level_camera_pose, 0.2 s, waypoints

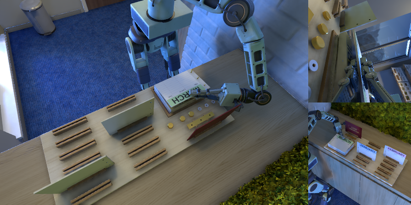R 192 602 384, -99 8 7, -7 -99 7, 8. Base. Camera 687, 2 87 49, 100 -3 0
R548651346401508507493401507008 B500500500

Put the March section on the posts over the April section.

R548650346401508507492401507018
